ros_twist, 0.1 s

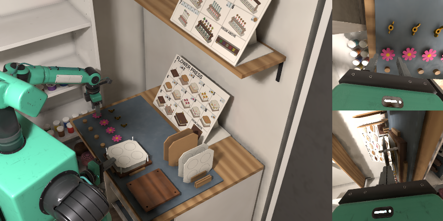R 508 129 59, 100 -4 -8, -8 2 -100, 1. L 703 447 57, 0 -1 -100, -40 -92 1, 55. Base. Camera -283 -822 1366, 59 49 -64, 64 -77 0

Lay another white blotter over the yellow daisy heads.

right_twist: {linear: {x: -0.006, y: 0.000, z: -0.025}, angular: {x: 0.00, y: 0.00, z: 0.00}}
right_gripper: {position: 0.000}
left_twist: {linear: {x: 0.000, y: 0.000, z: 0.000}, angular: {x: 0.00, y: 0.00, z: 0.00}}
left_gripper: {position: 0.055}
cmd_vel: {linear: {x: 0.000, y: 0.000}, angular: {z: 0.00}}
